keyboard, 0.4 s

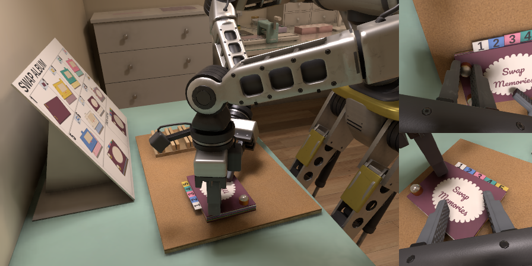R 14 363 536, -37 53 -76, -90 0 44, 48. L 8 362 439, 0 100 0, 12 0 99, 16. Base. Camera 404, -2 45 89, 100 5 0

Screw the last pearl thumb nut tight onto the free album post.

L> q44 z12
